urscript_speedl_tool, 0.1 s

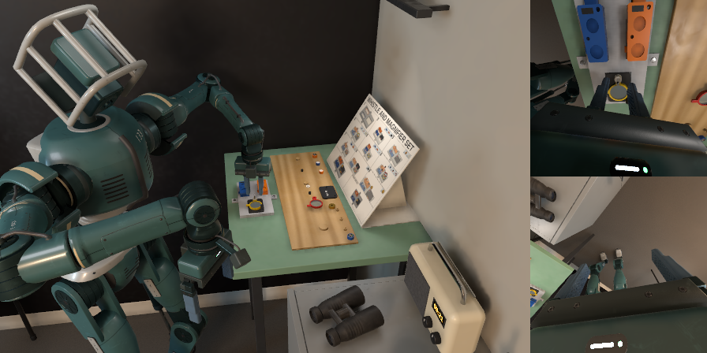R -127 644 609, 0 100 0, -43 0 -90, 110. L -70 847 1249, 0 100 0, 99 0 -16, 32. Base. Camera 904, -2 54 84, 100 4 0

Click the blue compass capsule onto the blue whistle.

speedl(in_tool([0.000, 0.000, 0.000, 0.00, 0.00, 0.00]), a=5) # right
rq_move(0) # right
speedl(in_tool([-0.044, 0.093, -0.029, -0.02, -0.01, 0.31]), a=5) # left
rq_move(180) # left
set_base([0.000, 0.000, 0.00])
